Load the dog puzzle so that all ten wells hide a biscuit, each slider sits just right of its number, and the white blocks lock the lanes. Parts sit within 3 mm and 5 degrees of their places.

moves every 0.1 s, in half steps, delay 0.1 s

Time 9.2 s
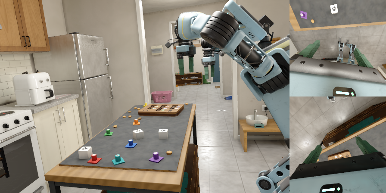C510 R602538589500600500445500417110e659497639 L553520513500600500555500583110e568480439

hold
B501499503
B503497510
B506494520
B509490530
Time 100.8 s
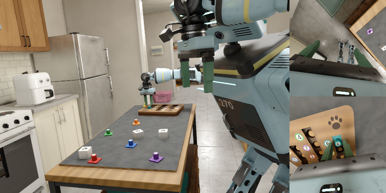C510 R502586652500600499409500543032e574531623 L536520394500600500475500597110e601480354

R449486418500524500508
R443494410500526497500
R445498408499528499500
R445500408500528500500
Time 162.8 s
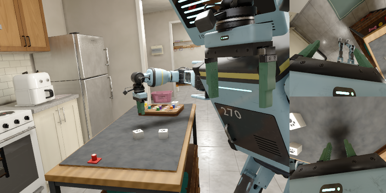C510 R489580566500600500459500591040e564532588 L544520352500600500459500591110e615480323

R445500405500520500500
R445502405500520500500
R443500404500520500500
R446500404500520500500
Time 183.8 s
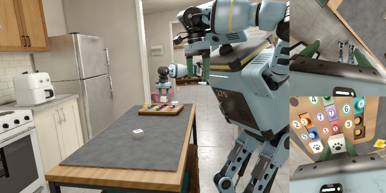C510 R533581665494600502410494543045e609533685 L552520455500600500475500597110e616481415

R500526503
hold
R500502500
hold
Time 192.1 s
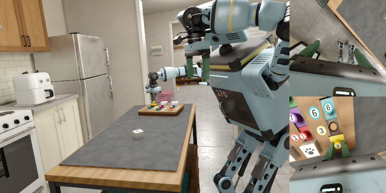C510 R513589675494600502409493542021e592530684 L552520455500600500475500597110e616480415

R501508499499500496500
R499510501496500493500
R499514501496500493500
R499514501497500492500
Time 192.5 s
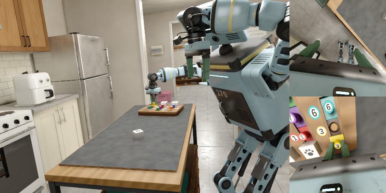C510 R513591675497600500409497542021e591530684 L552520455500600500475500597110e616480415

hold
hold
hold
R496500493
R490500482
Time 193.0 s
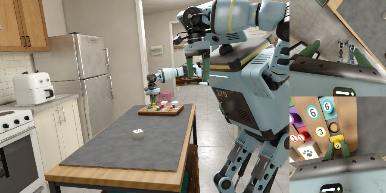C510 R513592675500600499409500541021e589530684 L552520455500600500475500597110e616480415

R486500469
R484500462
R483500463
R486500469
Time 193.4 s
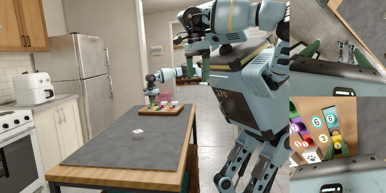C510 R510592669500600499409500541021e585530683 L552520455500600500475500597110e616480415

R490500479
R494500489
hold
R499500499500500500511
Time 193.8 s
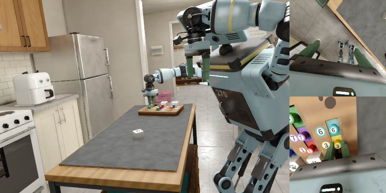C510 R508592664500600500409500542021e582530682 L552520455500600500475500597110e616480415

hold
hold
hold
R500496500
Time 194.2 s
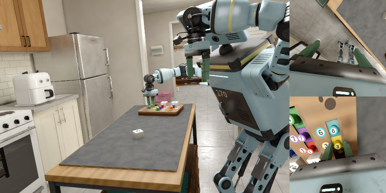C510 R508592664500600500409500542032e582530682 L552520455500600500475500597110e616480415

R500478500
R500460497
R497456477500504500500
R493464453500508500500
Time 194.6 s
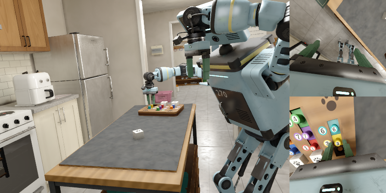C510 R508587663500600499409500542032e582529682 L552520455500600500475500597110e616480415

R486476424500512500500
R483486401500514500530
R481494391500514500500
R483498390500516500500
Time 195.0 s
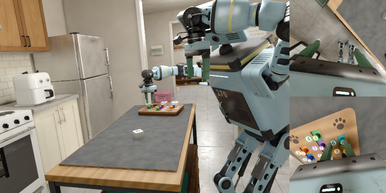C510 R505582649500600500413500549037e576528680 L552520455500600500475500597110e616480415

R481500388500516500500e435488469
R481500388499514501500e429484461
R480500390499514501500
R481502391499516499500
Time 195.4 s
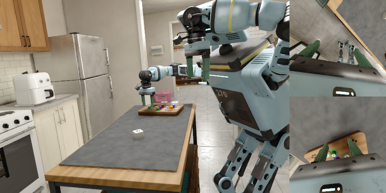C510 R501582625500600500419500558062e561526673 L552520455500600500475500597110e616480415

R483498390499516499500
R483500390500516500500
R481500391500516500500
R480500390500514500500e438492427
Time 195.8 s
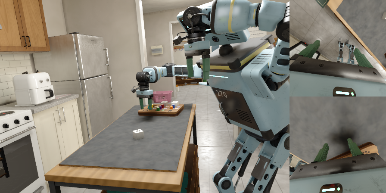C510 R497582598500600500427500569062e546525660 L552520455500600500475500597110e616481415

R480500390499514501500e440490418
R483500390499516501500e446494415
R483502390500516500500e450496408
R481502391500514500500
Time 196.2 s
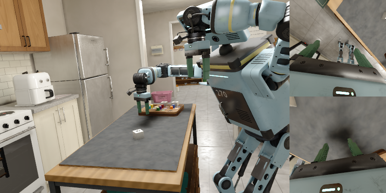C510 R493582574500600500436500577062e533523643 L552520455500600500475500597110e616480415

R480498390499514501500
R481500391499516501500
R481500391500516500500
R483502393501514501500
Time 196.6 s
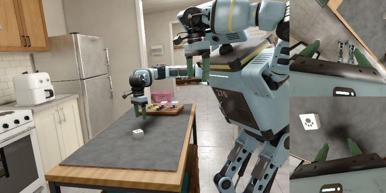C510 R488582550500600500445501583062e525524621 L552520455500600500475500597110e616480415

R484506400500514503500
R486508412499514501500
R489514435499512501500
R493518459500510500500
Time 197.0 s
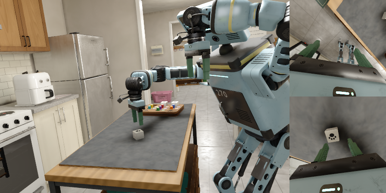C510 R485583530500600500454500589062e522525599 L552520455500600500475500597110e616480415

R496512482
hold
hold
hold
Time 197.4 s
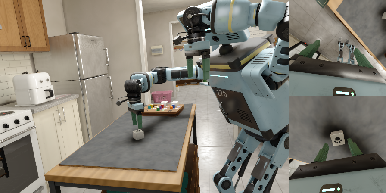C510 R485585526501600500457500590062e523527592 L552520455500600500475500597110e616480415

R497510500499500501500
R497524500
R499542501
R500552500
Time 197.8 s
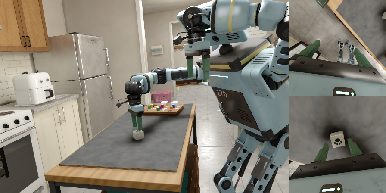C510 R484588526500600500457500590062e523528593 L552520455500600500475500597110e616480415

R500542500
R500522500500500500476
R500506500
hold
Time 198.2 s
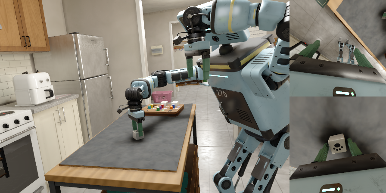C510 R484596526500600500457500590061e523532592 L552520455500600500475500597110e616480415

hold
hold
R500494500
R500484500501502501500
R501460504501512501500
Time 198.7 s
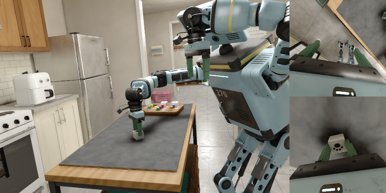C510 R484596526500600500457500590045e523532592 L552520455500600500475500597110e616480415

R501438513500524500500e499460518
R507426538500536500500
R511426565500544500500
R517446590499548501500
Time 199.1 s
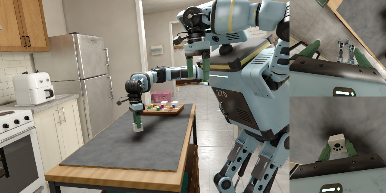C510 R485584530499600500472500596045e522525597 L552520455500600500475500597110e616480415

R520470605500550500500
R522490612500550500500
R522498614500550500500
R522502614500550500500
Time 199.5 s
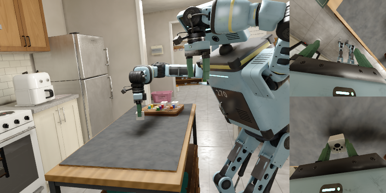C510 R489576551498600500509500600045e525520620 L552520455500600500475500597110e616480415

R523500613501550501500e540492599
R523500613501550501500
R522498612500550500500
R520500613500548500500
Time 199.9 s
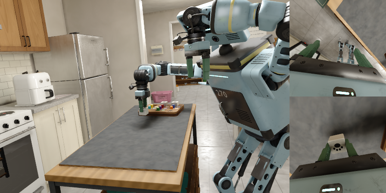C510 R493576572497600501541501591045e533520642 L552520455500600500475500597110e616481415

R522500612499548501500
R522500612499550501500
R522498612499550501500
R522500612500548500500
